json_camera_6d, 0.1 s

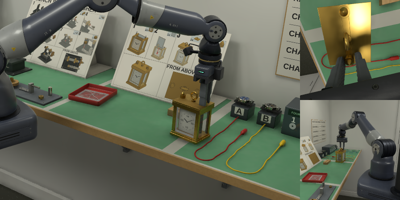R 168 1 1534, -7 93 37, 46 -30 83, 22. Camera 697, 6 -93 -37
{"arm": {"position": [0.168, 0.001, 1.534], "rotation": [-0.883, -0.225, 0.411, 0.464, -0.298, 0.834], "gripper": 0.022}}

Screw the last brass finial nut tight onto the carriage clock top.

{"arm": {"position": [0.168, 0.001, 1.534], "rotation": [-0.998, -0.061, -0.020, 0.004, -0.367, 0.930], "gripper": 0.022}}
